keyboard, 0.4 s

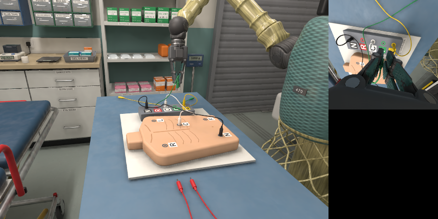R 68 259 938, 2 97 -26, 100 1 9, 11. Base. Camera 435, 1 40 92, 100 -3 0

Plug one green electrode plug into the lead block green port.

> a3 f41 s16 k1 x10
